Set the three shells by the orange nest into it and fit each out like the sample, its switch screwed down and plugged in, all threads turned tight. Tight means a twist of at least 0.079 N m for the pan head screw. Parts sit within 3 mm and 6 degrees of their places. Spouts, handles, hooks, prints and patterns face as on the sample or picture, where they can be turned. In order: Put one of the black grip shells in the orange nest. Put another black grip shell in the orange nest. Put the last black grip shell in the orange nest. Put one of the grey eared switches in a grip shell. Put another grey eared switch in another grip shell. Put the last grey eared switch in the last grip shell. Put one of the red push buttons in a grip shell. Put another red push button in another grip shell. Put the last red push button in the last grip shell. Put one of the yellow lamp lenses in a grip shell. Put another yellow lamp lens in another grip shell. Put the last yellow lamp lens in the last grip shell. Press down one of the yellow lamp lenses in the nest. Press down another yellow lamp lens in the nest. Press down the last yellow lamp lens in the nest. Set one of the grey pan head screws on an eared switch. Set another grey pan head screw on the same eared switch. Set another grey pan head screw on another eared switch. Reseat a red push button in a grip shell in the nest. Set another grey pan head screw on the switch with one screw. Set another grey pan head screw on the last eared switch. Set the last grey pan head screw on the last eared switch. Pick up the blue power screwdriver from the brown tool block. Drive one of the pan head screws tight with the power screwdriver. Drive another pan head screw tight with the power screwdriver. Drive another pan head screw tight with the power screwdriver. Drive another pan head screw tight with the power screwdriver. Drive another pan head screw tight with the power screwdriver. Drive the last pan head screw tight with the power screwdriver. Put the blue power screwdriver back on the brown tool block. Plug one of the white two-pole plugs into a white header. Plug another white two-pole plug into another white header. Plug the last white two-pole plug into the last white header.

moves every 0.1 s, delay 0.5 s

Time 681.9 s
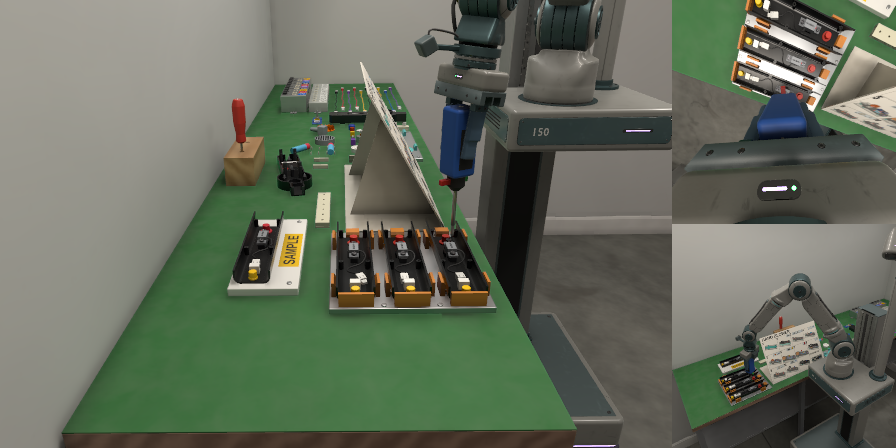C524 R547562457487599494459500591042e594441507

hold
hold
R500503501
R500506500
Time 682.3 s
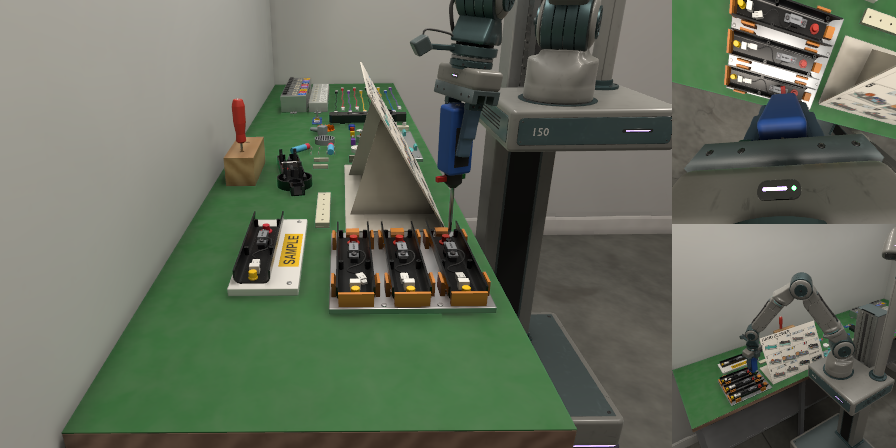C524 R546562460487599495467500595042e595440508

R499508500
R499508500
R500506501
R501506501
R500507500
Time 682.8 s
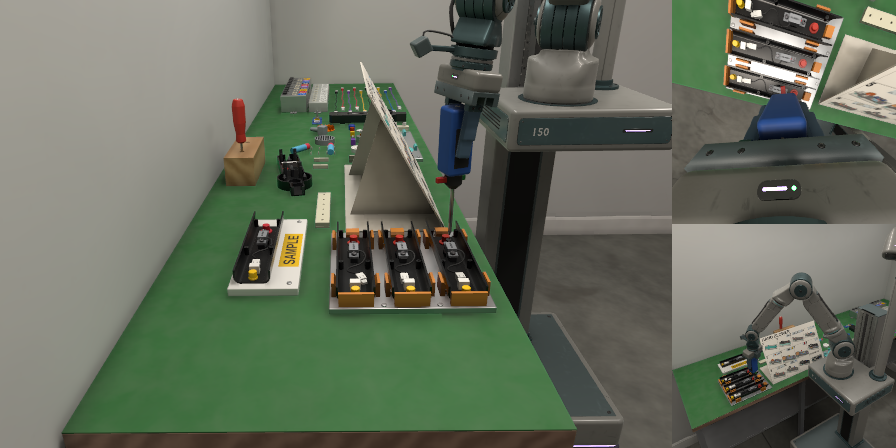C524 R546563461487599495468500595042e595440508

R500507500
hold
hold
hold
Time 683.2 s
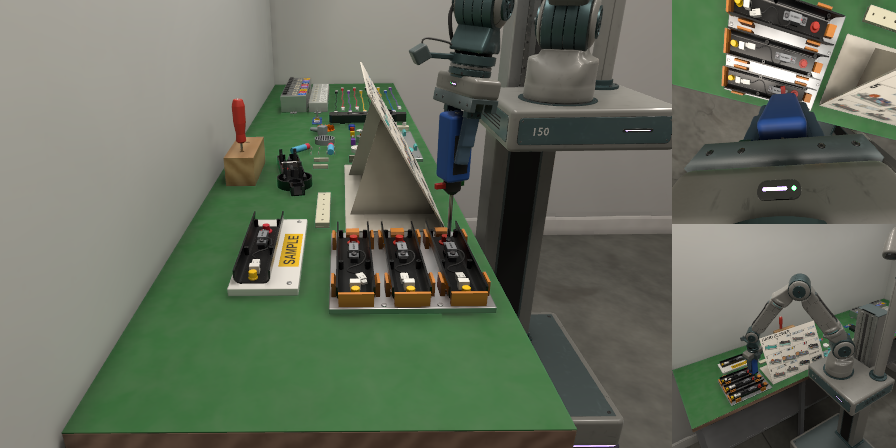C524 R546565460487599495468501595042e593442506

R500507500
hold
hold
hold
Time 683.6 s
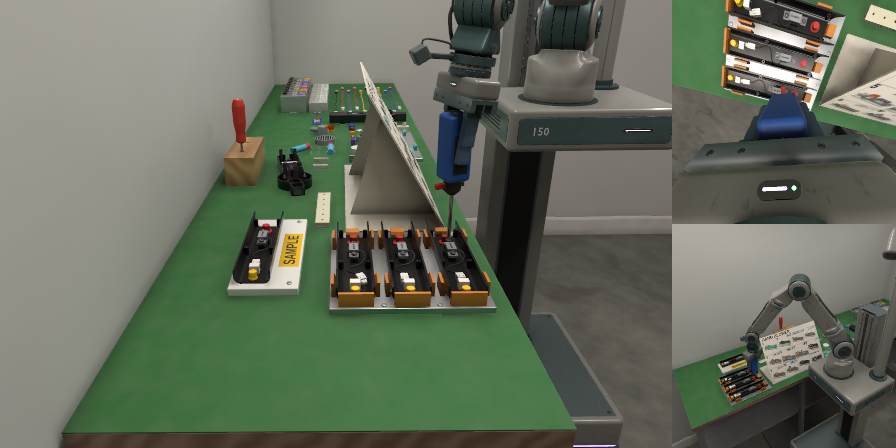C524 R546565460487599495468500595042e593442506

R500507500
hold
hold
hold
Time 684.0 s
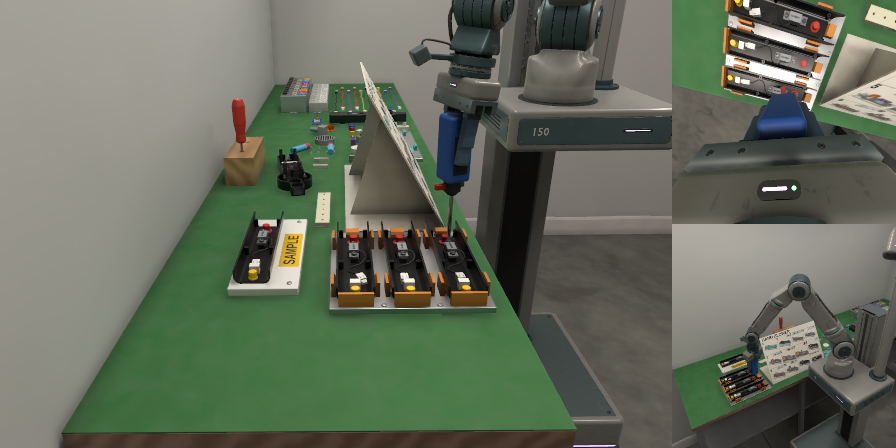C524 R546566460487599495468500595042e593442506

hold
R500506501
hold
hold
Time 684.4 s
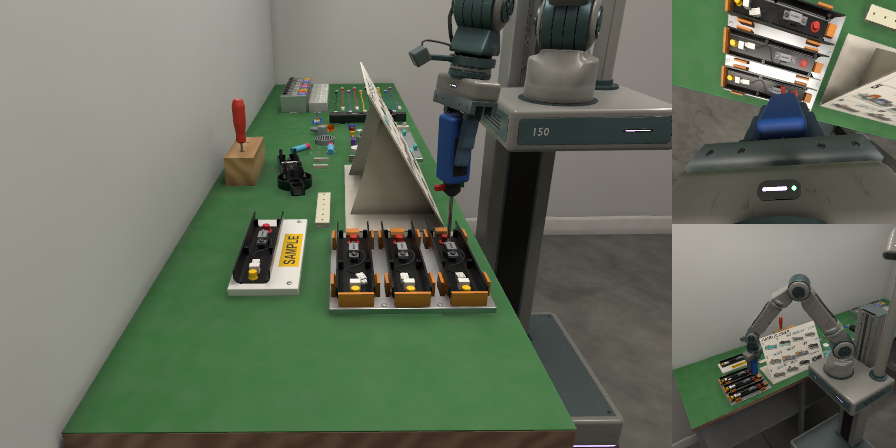C524 R546566460487599495468500595042e593442506

R500506500
hold
hold
R500506500
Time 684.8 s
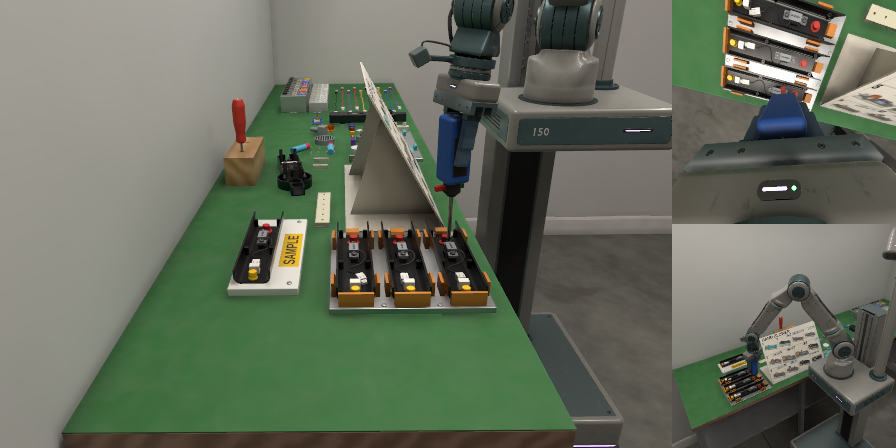C524 R546566460487599495468500595042e593442506

hold
hold
R500507500
hold
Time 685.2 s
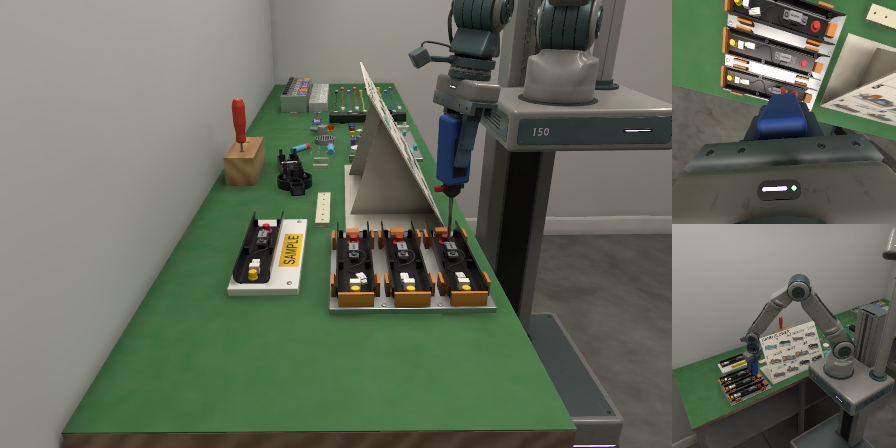C524 R546566460487599495468500595042e593442505

hold
hold
hold
hold
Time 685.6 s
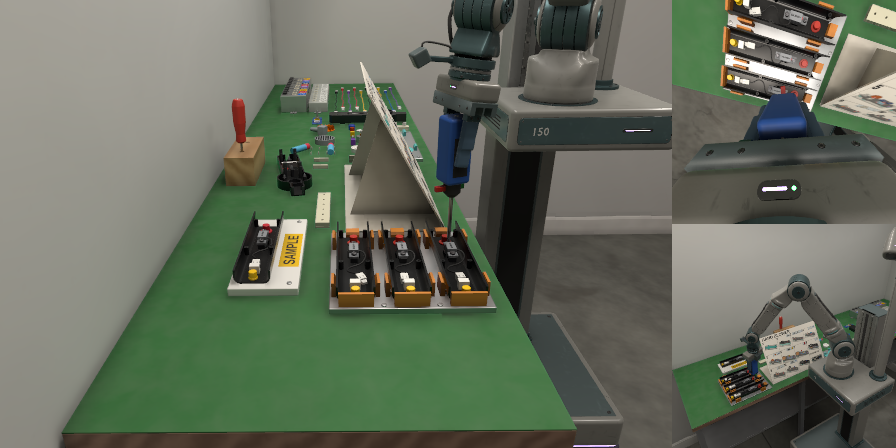C524 R546566460487599495467500594042e593442505

R500504501
R500501501
R500500500500496500500
R500499500500489500500
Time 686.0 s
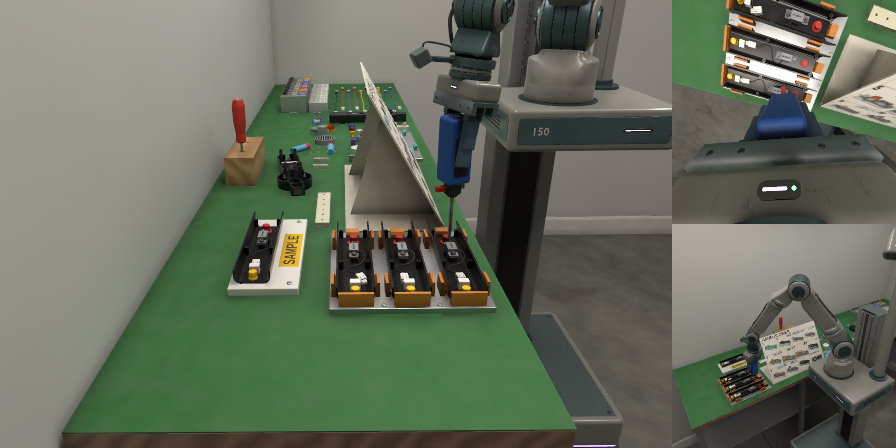C524 R546566460487599495466501594042e593442506

R500499500500485500500
R500498500500484500500
R500495500500486500500
R499490501500490500500
R496476504500495500500
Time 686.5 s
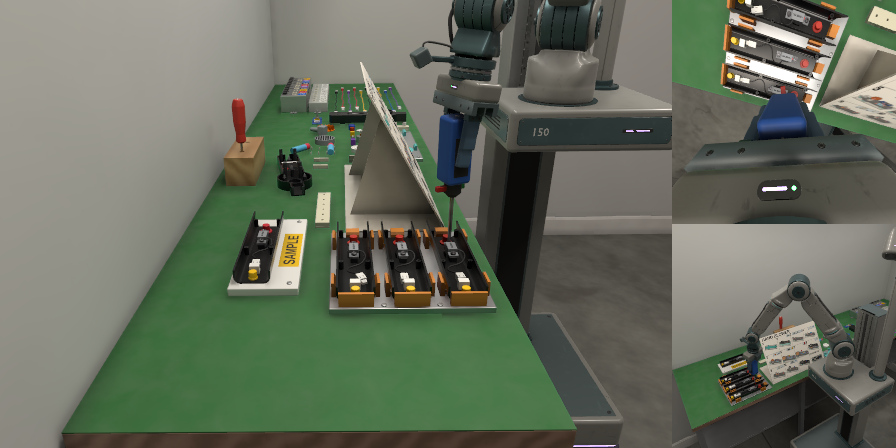C524 R546566460487599494463500593042e593442506

R493461509500499500500
R488451515500502500500
R484448520500503500500
R482447521500503500500
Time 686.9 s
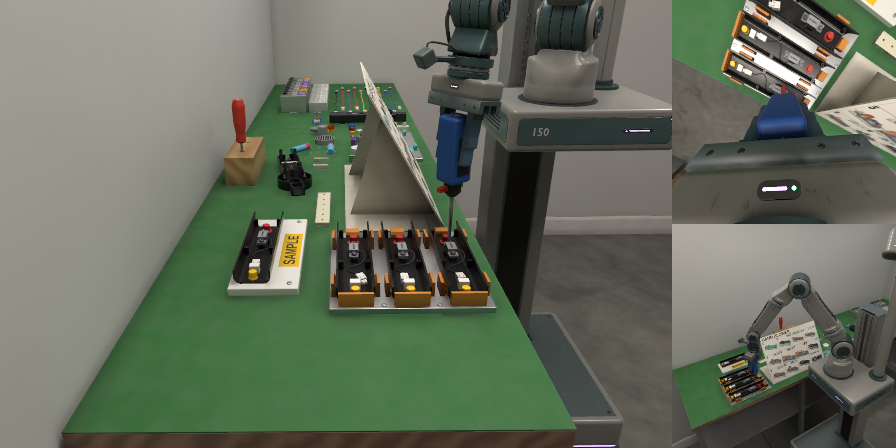C524 R546566460489599492444501583042e590441509

R483447521500503500500
R483447521500503500500
R482447521500503501500
R482449522501503500500
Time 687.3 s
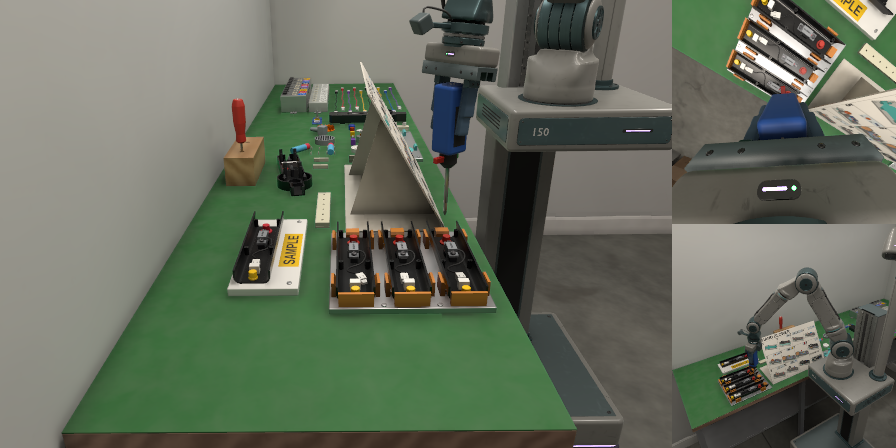C524 R544552464489599491442501581042e594436518

R481451523501504500500
R479455525500504500500
R477460527500504500500
R475466531500505500500
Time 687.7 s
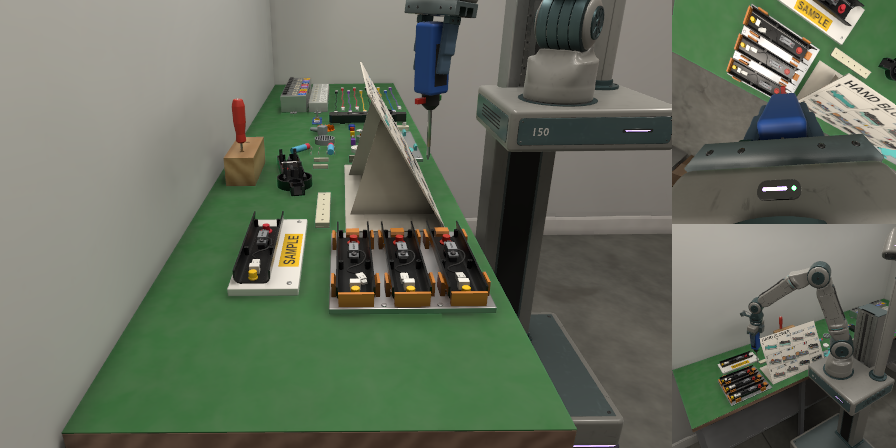C524 R536530473489599492445501584042e600430530

R472472534500505501500
R469479537500505501500
R467485540500506500500
R465491543500507500500
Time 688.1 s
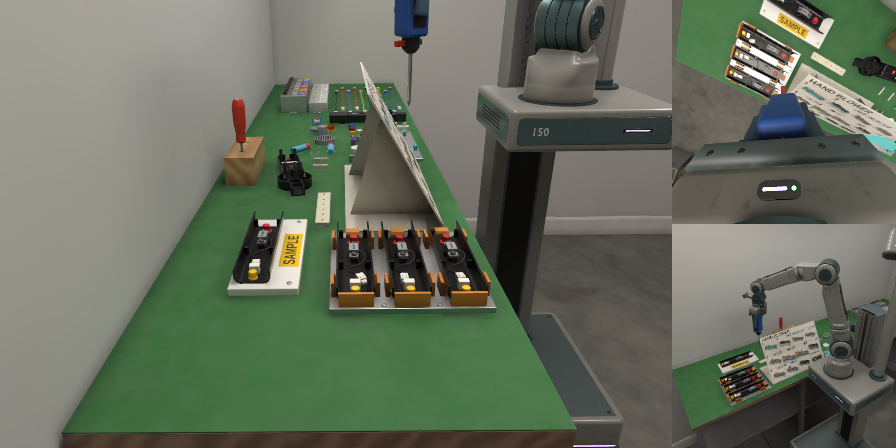C524 R529509483488599493450500586042e604428537

R463496545500507500500
R464501545501506500500
R464505543501506501500e476507503
R465510542500506501500
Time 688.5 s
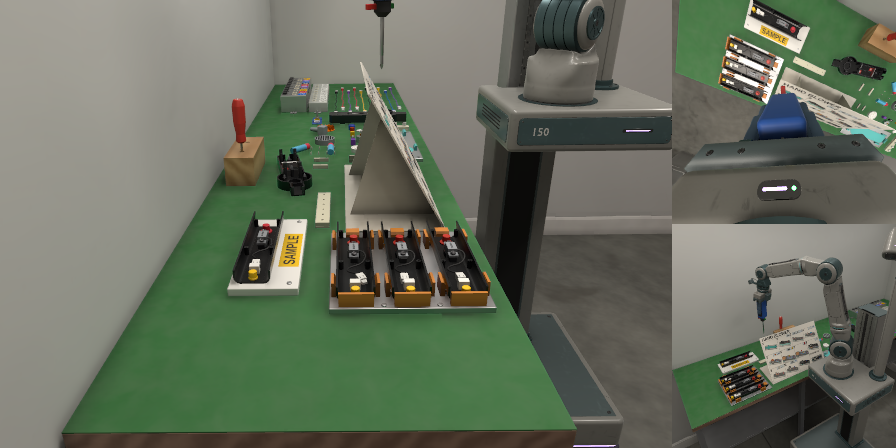C524 R517497497487599494456500590042e602428540

R466514543500506500500
R467519541500506500500
R467523539500506501500
R469527538500506501500
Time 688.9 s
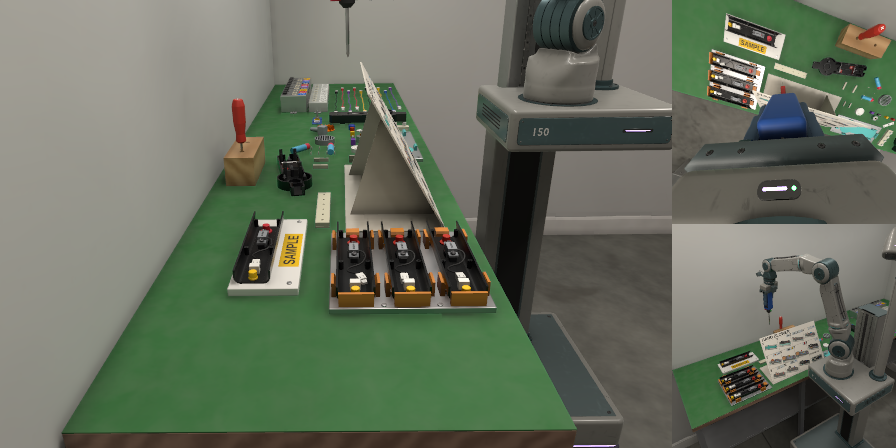C524 R503496515487599495464500593042e595429540

R470530538500506500500
R470532538500506500500
R469533538500505501500
R470532539501505501500
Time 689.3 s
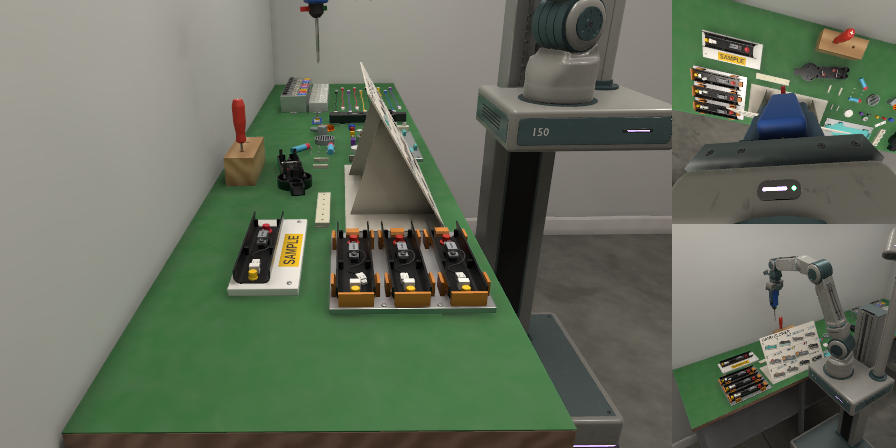C524 R488502533487599496473500596042e583434541

R470532538501506500500
R469532538500506500500
R469533537500505501500
R470532538500505501500
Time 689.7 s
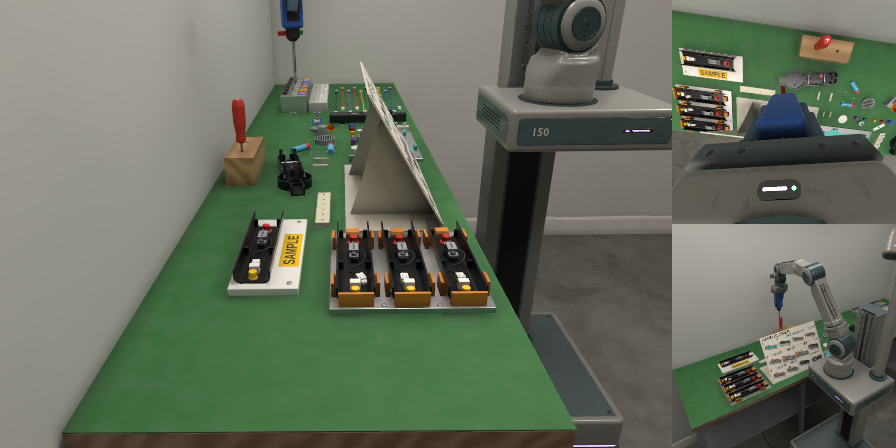C524 R476514549487599497481501598042e570441544

R470532537500506500500
R470532537500506500500
R470532536500505501500
R475529531500504501500
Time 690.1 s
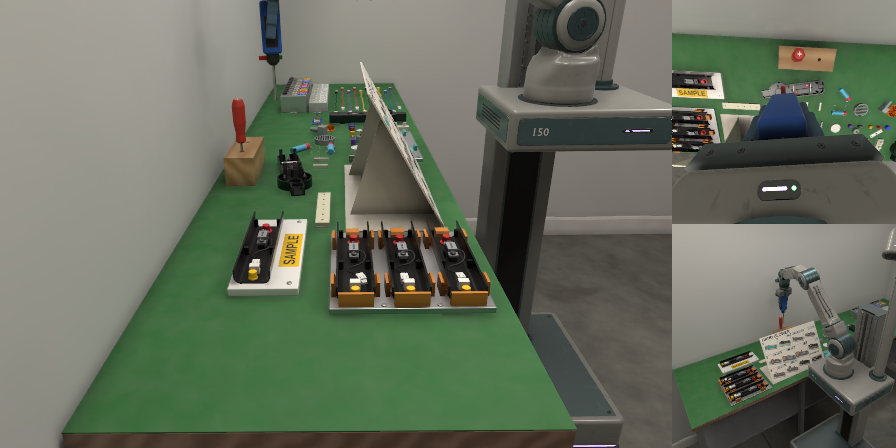C524 R463528566486599499489500599042e555452549

R481525524500504501500
R489515512
hold
hold
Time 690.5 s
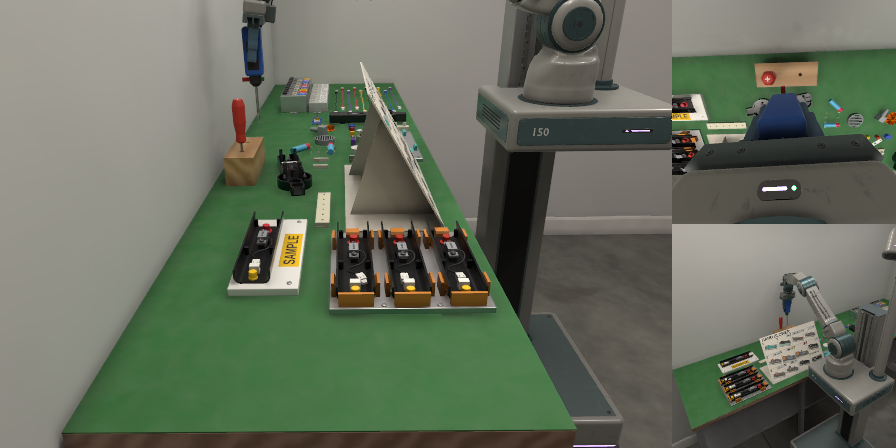C524 R450542582487599500497500600042e541469558

hold
hold
hold
hold
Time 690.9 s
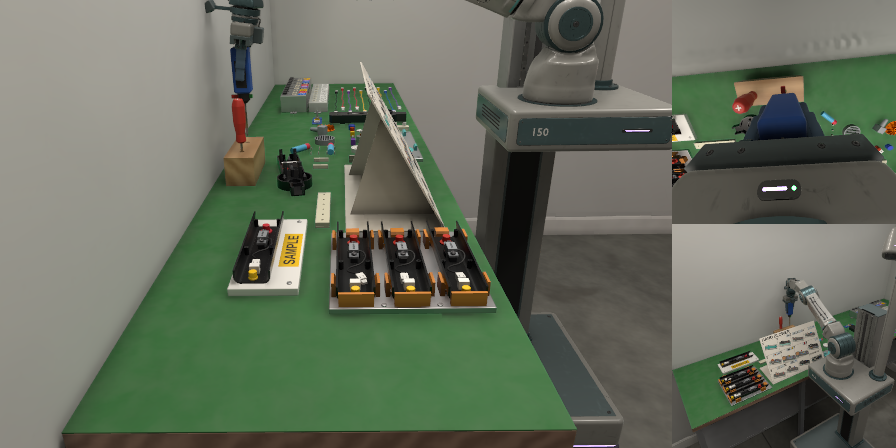C524 R442553593486599500503500600042e534486567

R500498500
R500498501
hold
hold
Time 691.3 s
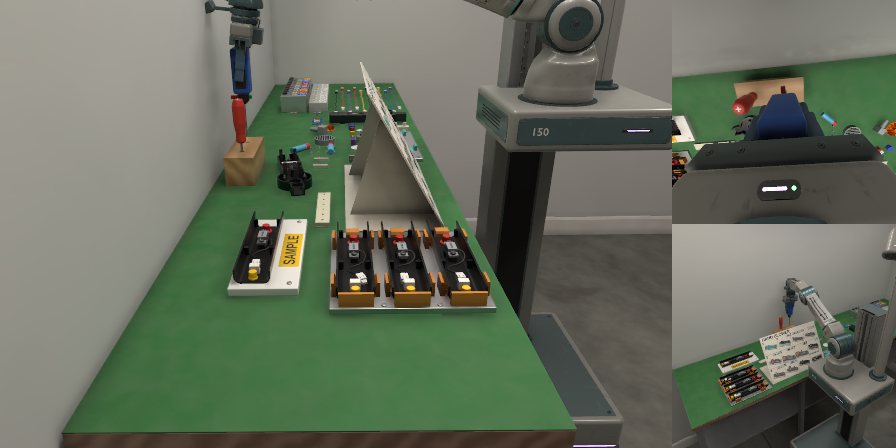C524 R442553592485599500502500600042e534485566

hold
R501503500
R501508500
R501515499
R500521499
R501526500
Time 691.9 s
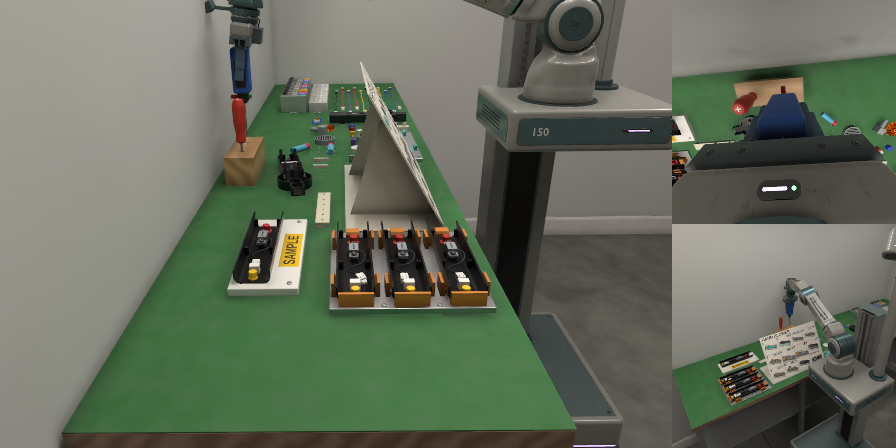C524 R442553592485599500502500600042e534486567

R500526500
R500523500
R500520500
R500514500
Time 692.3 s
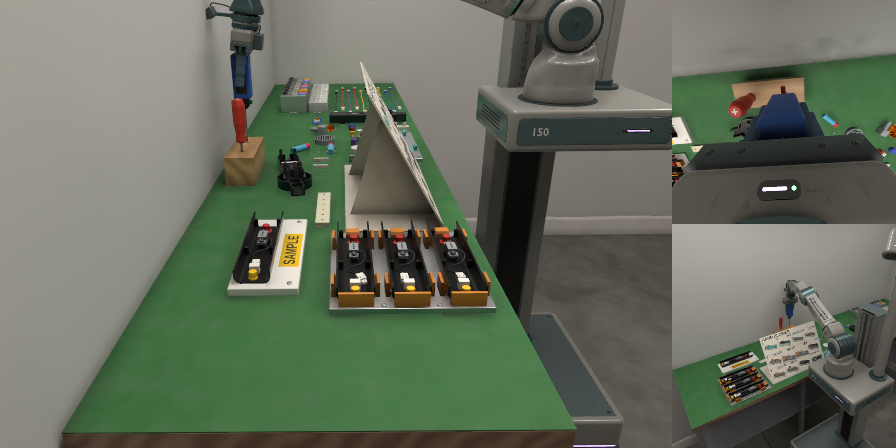C524 R442558592485599500503500600042e534486566

R501509500
R500504499
hold
hold
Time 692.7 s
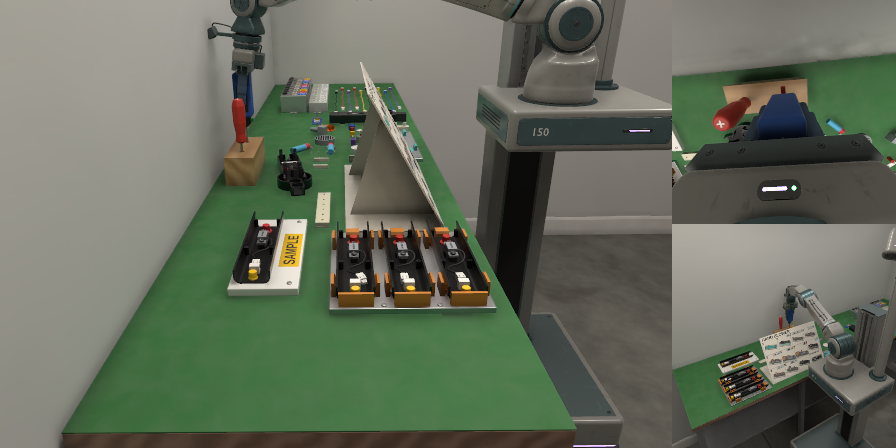C524 R442569592486599500502500600042e532490566

hold
R500500500500500500520
hold
hold
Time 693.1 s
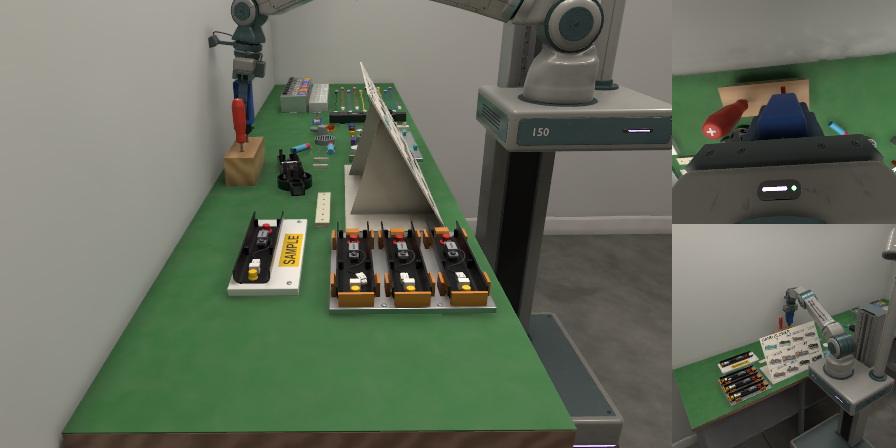C524 R442572592486599500502500600042e531492566

R501500500
R501497500
R500491500
R500481501
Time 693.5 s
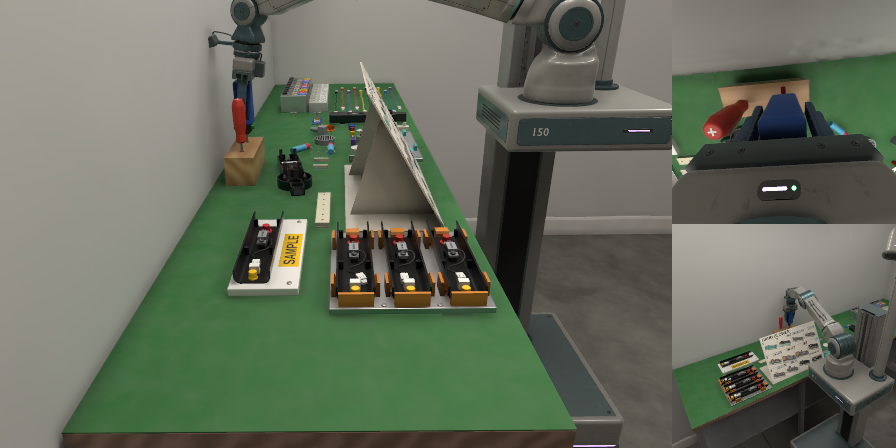C524 R442572592486599500502500600062e531493566

R500469501
R501460500
R501455500
R502460495500498500500
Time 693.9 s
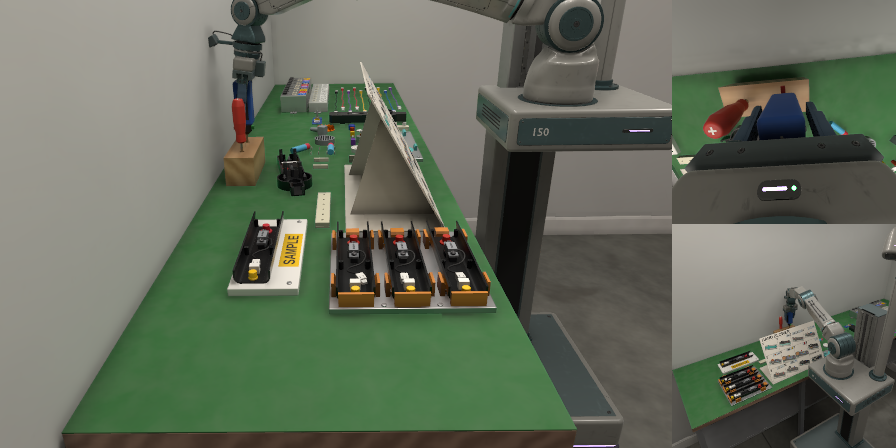C524 R442572592486599500502500600062e531492566

R506470486500496499500
R512486472500492499500
R517502459500488499500
R521513451501486499500
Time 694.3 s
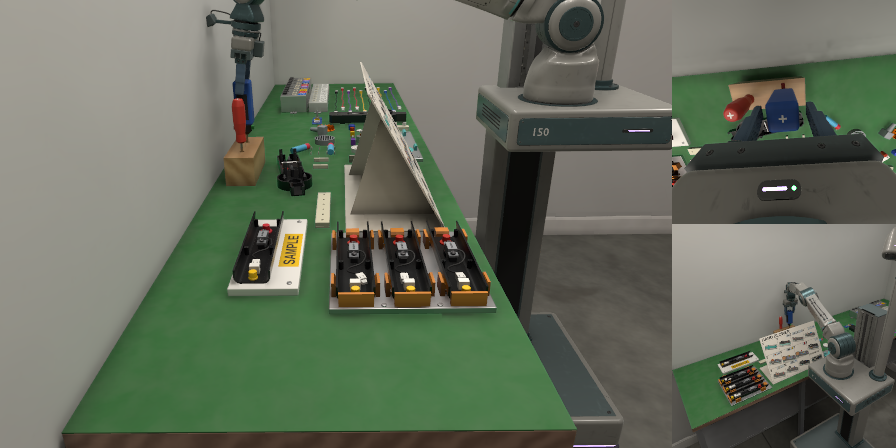C524 R442558592486599500502500600062e533488566

R521516449501485498500
R521516450500485498500
R521516452500485498500
R522516452500485499460
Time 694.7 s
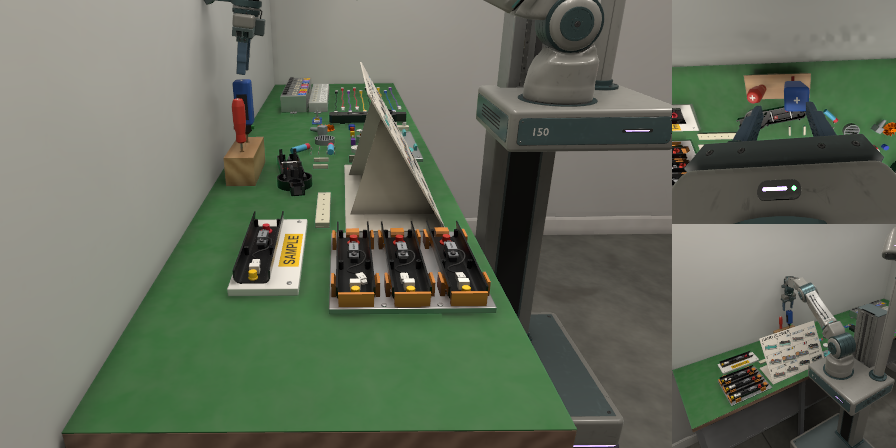C524 R445548585486599499494500600062e536479563

R522516451500485499460
R521516451501485499462
R521517451501485498500
R521516450500485498500
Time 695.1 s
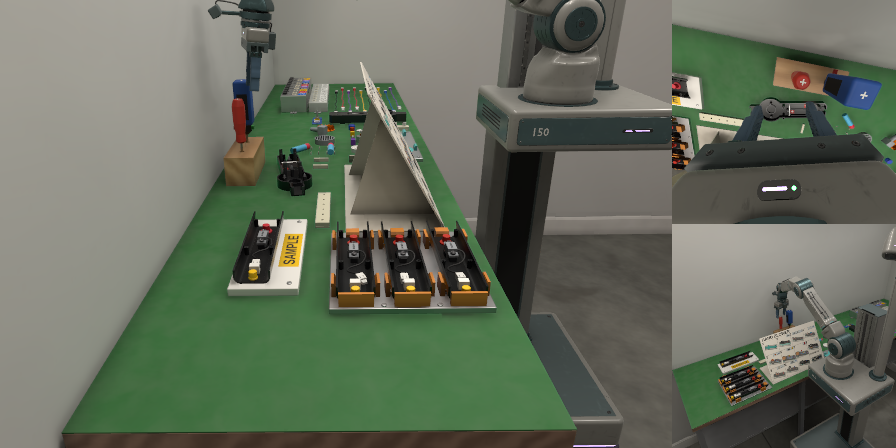C524 R453555563489599497473500596062e541469552

R521516451500485499500
R521516451501485499500
R522517451501485499500
R522517451501485499500
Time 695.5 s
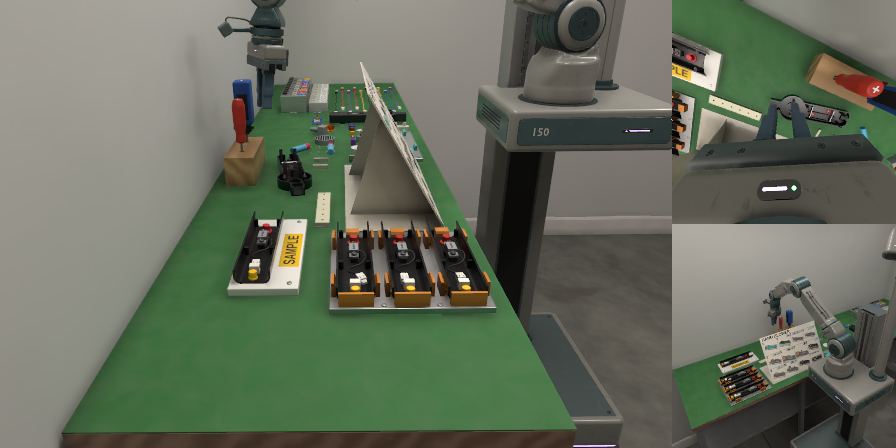C524 R462562543491600496452499588019e545464543

R522516451501485499500
R521516451501485499500
R521516450501486499500
R521516451501486499500
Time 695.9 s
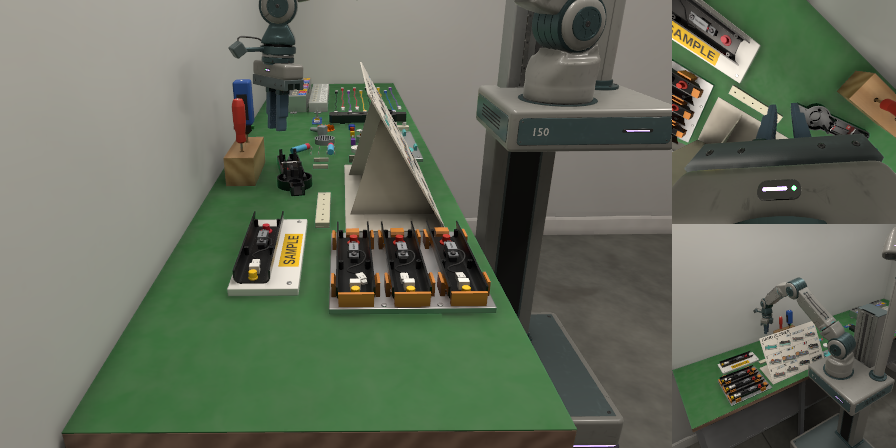C524 R471569522494600495434500575019e547463534

R521516451501485499500
R521516451501485499500
R521516451501485500500
R522516451501485500500
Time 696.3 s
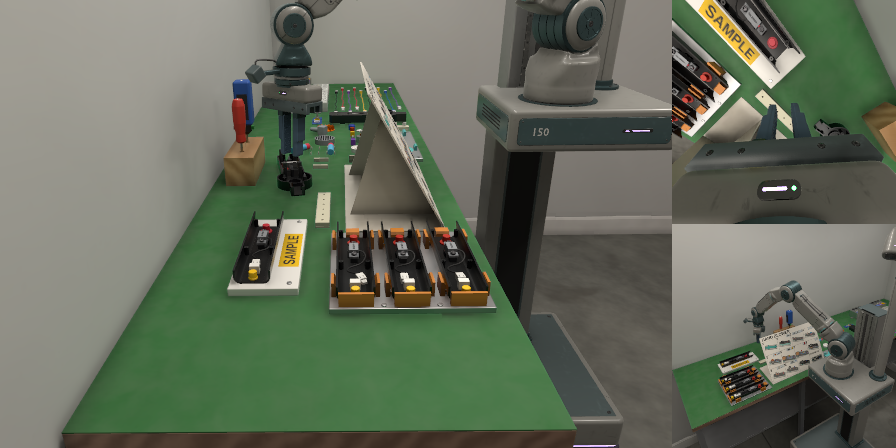C524 R479576501496600496419500559019e549465525

R522517451501485500500
R521516452501485500500
R521516452501485499500
R521516452501485499500
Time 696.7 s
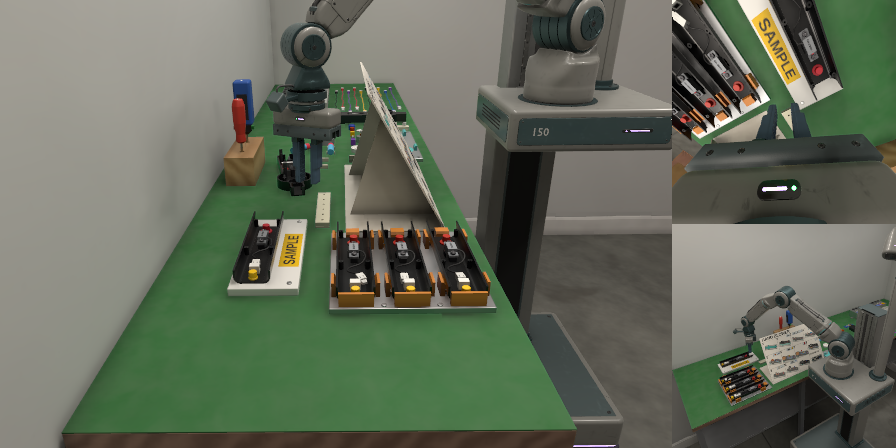C524 R488583480499600497409500541019e551470514

R520517451501485500500
R518517456501487501500
R516516464500489500500
R510512477500493500500
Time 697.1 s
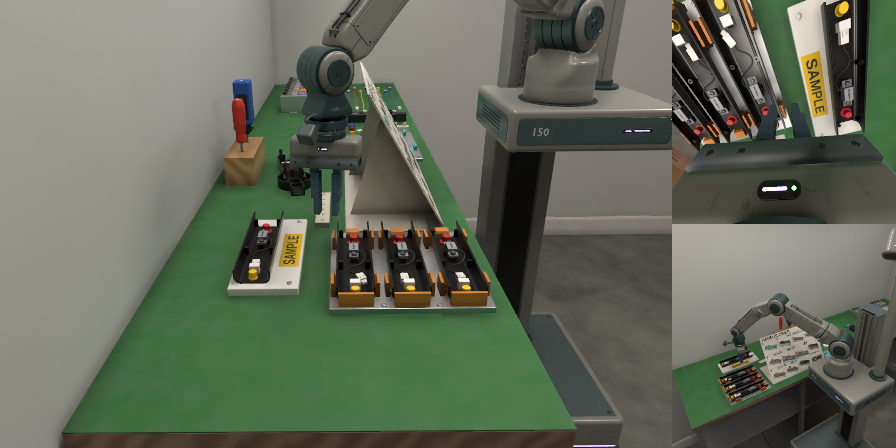C524 R496589460499600499402500520019e553476503

R504506490500497500500
hold
hold
hold
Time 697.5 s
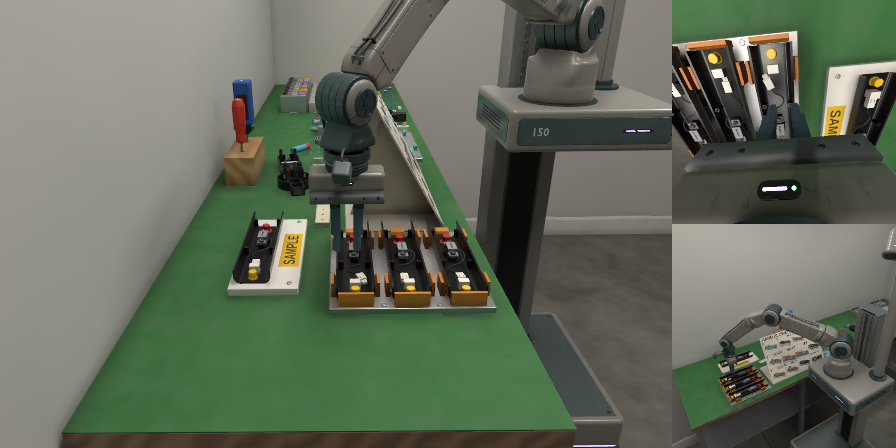C524 R504596440500600500400500500019e556487492

R502502499500500500480
R505504498
R506505498
R506505498499500500500
